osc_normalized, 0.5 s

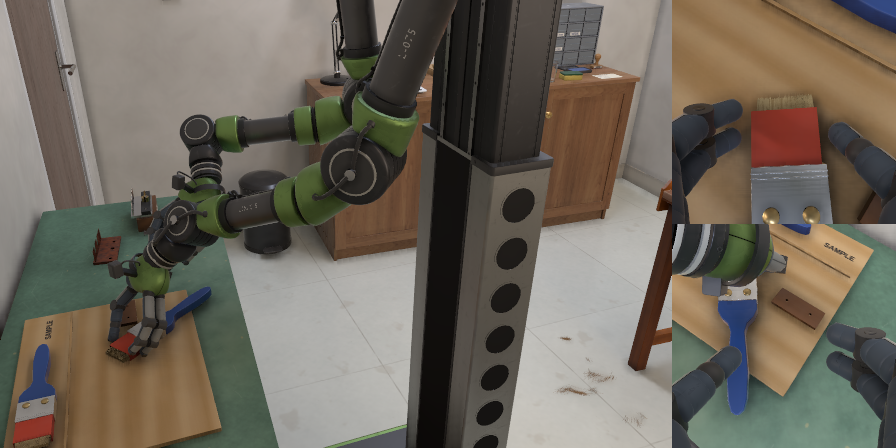R 434 -177 116, 62 35 -71, 60 -79 14, 62, tips 0 -40 145, 12 39 146, -12 39 147. L 536 -33 30, 46 40 -80, 51 -85 -13, 63, tips 0 42 145, 12 -38 146, -12 -39 146. Base. Camera 472 885 677, -30 -84 -45, -94 34 -1

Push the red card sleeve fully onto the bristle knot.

[0.001, 0.000, -0.001, 0.000, 0.000, 0.000, 0.01, 0.000, 0.000, 0.000, 0.000, 0.000, 0.000, 0.000, 0.000, 0.000, 0.004, -0.001, 0.277, 0.001, 0.010, 0.001, -0.07, 0.000, -0.031, 0.003, 0.000, 0.000, 0.000, 0.000, 0.000, 0.000, 0.000, 0.000, 0.000]
